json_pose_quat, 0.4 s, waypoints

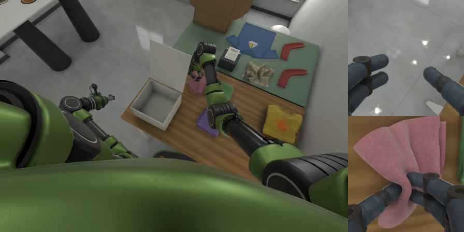R 655 -50 72, -7 -22 -97, -32 -92 23, 4, tips 0 -12 146, 12 9 146, -12 9 146. L 409 458 135, 63 27 -73, 22 -96 -17, 40, tips 0 29 146, 12 -28 146, -12 -28 147. Base. Camera 88 10 821, 35 5 -93, 15 -99 0
{"right": {"position": [0.655, -0.050, 0.072], "rotation": [0.117, 0.979, -0.164, -0.015], "gripper": 0.004, "thumb": [0.000, -0.012, 0.146], "index": [0.012, 0.009, 0.146], "middle": [-0.012, 0.009, 0.146]}, "left": {"position": [0.409, 0.458, 0.135], "rotation": [0.119, -0.927, -0.074, -0.348], "gripper": 0.040, "thumb": [0.000, 0.029, 0.146], "index": [0.012, -0.028, 0.146], "middle": [-0.012, -0.028, 0.147]}, "base": [0.000, 0.000, 0.000]}

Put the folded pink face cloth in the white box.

{"right": {"position": [0.622, -0.097, 0.179], "rotation": [0.027, 0.986, -0.167, -0.003], "gripper": 0.000, "thumb": [0.000, 0.021, 0.125], "index": [0.012, -0.016, 0.133], "middle": [-0.012, -0.016, 0.133]}, "left": {"rotation": [0.120, -0.927, -0.073, -0.348]}}
